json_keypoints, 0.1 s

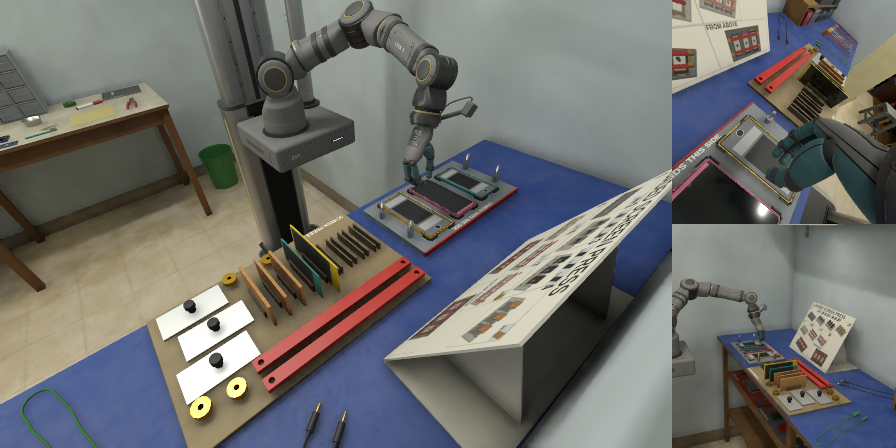R 551 81 886, 13 28 -95, 0 -96 -28, 13, tips 13 24 104, 20 50 105, 5 50 105. Base. Camera 945 -419 1288, -64 41 -64, 60 80 -9
{"arm": {"points": [534.8, 47.3, 1000.3, 550.9, 96.4, 890.8, 550.9, 64.7, 881.5], "thumb": [13.0, 24.4, 104.3], "index": [19.8, 50.0, 105.1], "middle": [5.4, 50.1, 104.9]}, "base": [0.0, 0.0, 0.000]}

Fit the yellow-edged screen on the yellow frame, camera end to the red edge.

{"arm": {"points": [536.3, -0.8, 1014.3, 548.1, 32.2, 898.5, 547.8, 0.4, 893.8], "thumb": [13.1, 27.0, 104.6], "index": [19.8, 51.8, 105.5], "middle": [5.4, 51.5, 105.4]}, "base": [0.0, 0.1, 0.000]}
